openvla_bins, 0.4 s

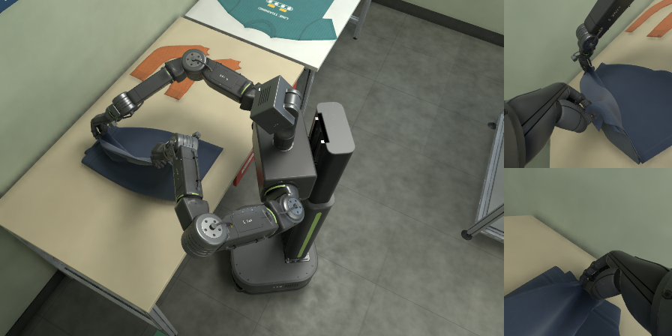R -591 -123 1500, -20 74 64, -95 -30 4, 0, tips 14 42 101, 20 50 106, 4 46 106, -11 40 103, -24 41 92. L -289 -24 1300, -5 51 86, 88 42 -20, 0, tips 17 -41 101, 20 -52 107, 4 -42 104, -10 -41 103, -24 -43 92. Base. Camera 2158, 5 -52 -86

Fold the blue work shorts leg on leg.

128 128 128 128 128 128 0 128 128 128 128 128 128 128 128 128 128 128 128 128 128 128 128 128 128 128 128 128 0 128 128 128 128 128 128 128 128 128 128 128 128 128 128 128 95 80 128
